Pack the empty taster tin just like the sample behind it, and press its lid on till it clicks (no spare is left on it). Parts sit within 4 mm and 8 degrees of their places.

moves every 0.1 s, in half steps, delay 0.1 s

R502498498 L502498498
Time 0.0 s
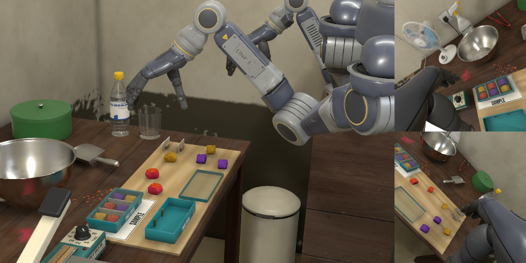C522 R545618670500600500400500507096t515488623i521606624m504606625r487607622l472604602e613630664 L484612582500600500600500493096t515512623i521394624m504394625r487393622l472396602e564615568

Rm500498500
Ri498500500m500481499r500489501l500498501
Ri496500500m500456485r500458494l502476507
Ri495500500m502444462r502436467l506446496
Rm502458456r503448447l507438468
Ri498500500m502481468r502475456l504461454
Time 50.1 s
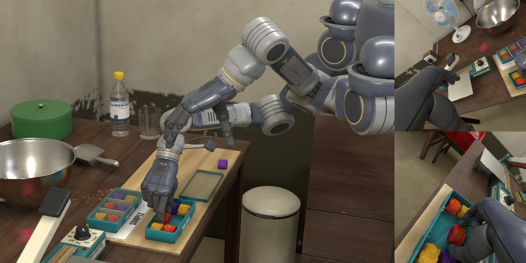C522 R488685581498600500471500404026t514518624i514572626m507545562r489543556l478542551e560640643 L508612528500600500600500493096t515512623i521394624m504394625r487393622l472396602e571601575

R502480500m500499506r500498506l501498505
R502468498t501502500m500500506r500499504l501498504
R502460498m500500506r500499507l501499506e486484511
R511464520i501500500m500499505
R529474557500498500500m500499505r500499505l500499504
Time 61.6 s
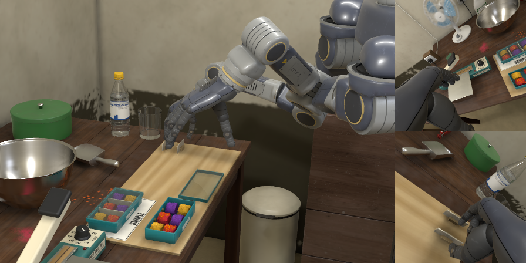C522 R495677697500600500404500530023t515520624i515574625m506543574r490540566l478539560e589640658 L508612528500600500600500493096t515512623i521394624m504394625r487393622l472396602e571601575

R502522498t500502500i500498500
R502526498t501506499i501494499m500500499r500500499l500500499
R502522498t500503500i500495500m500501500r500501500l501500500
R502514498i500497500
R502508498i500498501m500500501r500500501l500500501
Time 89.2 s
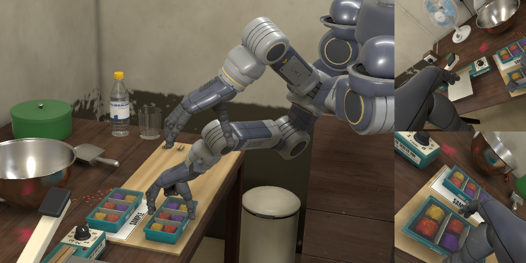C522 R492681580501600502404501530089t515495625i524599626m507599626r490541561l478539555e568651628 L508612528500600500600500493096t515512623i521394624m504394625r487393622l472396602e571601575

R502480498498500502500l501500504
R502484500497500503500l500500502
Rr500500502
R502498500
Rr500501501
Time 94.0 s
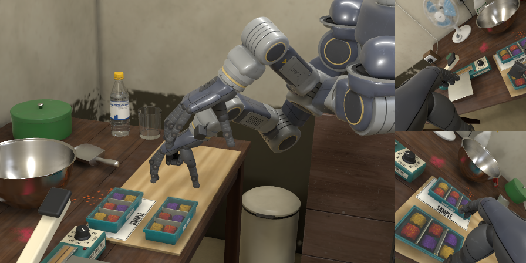C522 R496658588500600500404500529096t515490624i524604625m506604626r490540566l479539560e563647633 L508612528500600500600500493096t515512623i521394624m504394625r487393622l472396602e571601575

R532452575i500502500e527500529
R528468569i500501500
R518484541
hold
R502500498
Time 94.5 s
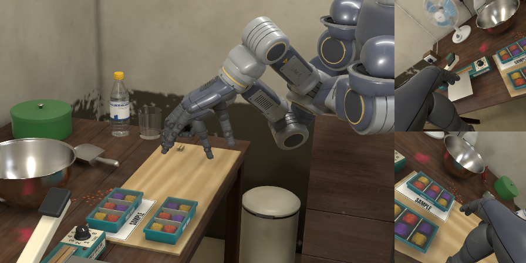C522 R501651602500600500404500529096t515488623i524605624m506606625r490540566l479539560e570648638 L508612528500600500600500493096t515512623i521394624m504394625r487393622l472396602e571601575

hold
hold
R502498500
hold
hold
hold
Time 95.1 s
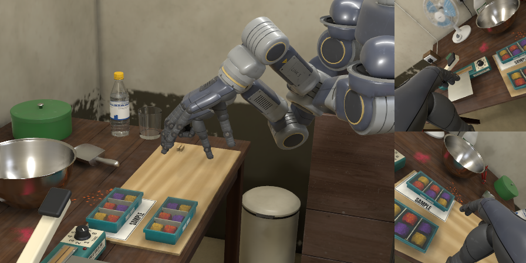C522 R501651602500600500404500529096t515488623i524606624m506606625r490540566l479539560e570648638 L508612528500600500600500493096t515512623i521394624m504394625r487393622l472396602e571601575

hold
hold
hold
hold
hold
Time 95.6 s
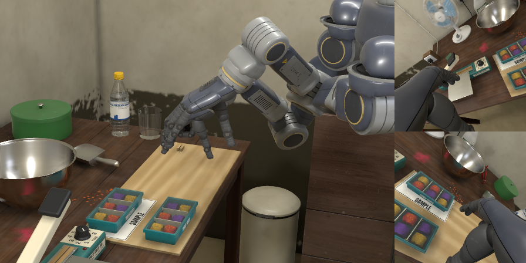C522 R501651602500600500404500529096t515488623i524606624m506606625r490540566l479539560e570648638 L508612528500600500600500493096t515512623i521394624m504394625r487393622l472396602e571601575

hold
hold
hold
hold
hold
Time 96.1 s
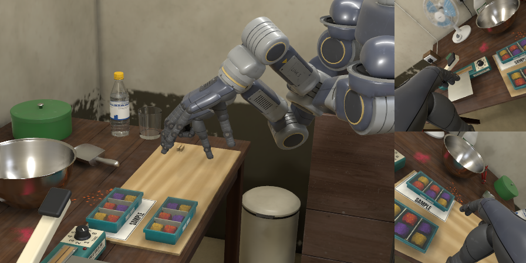C522 R501651602500600500404500529096t515488623i524606624m506606625r490540566l479539560e570648638 L508612528500600500600500493096t515512623i521394624m504394625r487393622l472396602e571601575

done
